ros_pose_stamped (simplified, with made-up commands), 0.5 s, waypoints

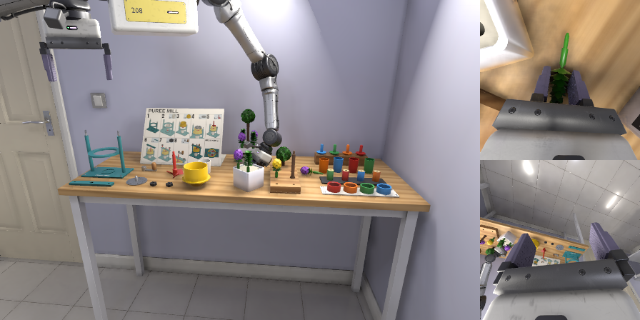R 534 -239 477, 0 0 -100, 0 -100 0, 94. L 128 363 24, -7 -53 -85, -99 12 0, 32. Base. Camera 1245 -190 503, -87 38 -32, 40 92 -1
right_pose: {position: {x: 0.5344, y: -0.2385, z: 0.4772}, orientation: {x: 1.000, y: 0.000, z: 0.000, w: 0.000}}
right_gripper: {position: 0.0940}
left_pose: {position: {x: 0.1282, y: 0.3630, z: 0.0238}, orientation: {x: 0.637, y: -0.720, z: 0.183, w: 0.208}}
left_gripper: {position: 0.0321}
base: {forward: 0.0000, left: 0.0000, turn_left: 0.000}

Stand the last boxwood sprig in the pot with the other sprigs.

left_pose: {position: {x: 0.1409, y: 0.3745, z: 0.0700}, orientation: {x: 0.547, y: -0.785, z: 0.214, w: 0.198}}
left_gripper: {position: 0.0280}
base: {forward: 0.0000, left: -0.0002, turn_left: 0.000}
